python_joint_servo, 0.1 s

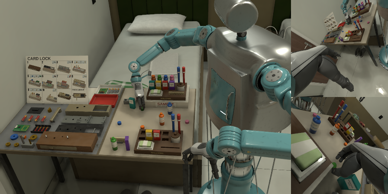R joints 37 71 -58 75 122 -59 -95, 384 -435 838, -1 0 -100, 25 97 0, 33, tips 15 23 125, 24 71 126, 6 71 126. L joints 65 87 -63 122 106 -56 -34, 376 305 1045, 0 0 -100, -47 88 0, 96, tips 15 12 123, 21 -106 124, 4 -106 125. Torso joints 361. Base. Camera 728 971 1854, -21 -80 -55, -95 31 -9
right.servo_j([0.647, 1.241, -1.018, 1.312, 2.123, -1.035, -1.660])
right.gripper.move(0.033)
right.move_thumb(0.015, 0.023, 0.125)
right.move_index(0.024, 0.071, 0.126)
right.move_middle(0.006, 0.071, 0.126)
left.servo_j([1.136, 1.514, -1.107, 2.128, 1.858, -0.970, -0.586])
left.gripper.move(0.096)
left.move_thumb(0.015, 0.012, 0.123)
left.move_index(0.021, -0.106, 0.124)
left.move_middle(0.004, -0.106, 0.125)
torso.move(0.361)
base.move(0.000, 0.000, 0.000)

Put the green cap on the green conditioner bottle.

right.servo_j([0.636, 1.215, -1.018, 1.278, 2.122, -1.029, -1.683])
right.gripper.move(0.032)
right.move_thumb(0.015, 0.025, 0.125)
right.move_index(0.024, 0.069, 0.126)
right.move_middle(0.006, 0.069, 0.126)
